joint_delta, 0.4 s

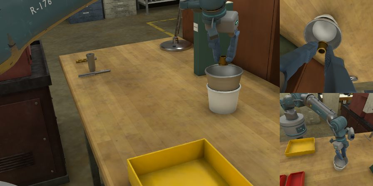R joints 9 69 38 1 52 -1, 874 -128 171, 34 -4 -94, 15 99 1, 23. Torso joints 322. Camera -52 -330 491, 80 42 -42, 43 -90 -7

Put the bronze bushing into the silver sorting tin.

R501525506501469499477
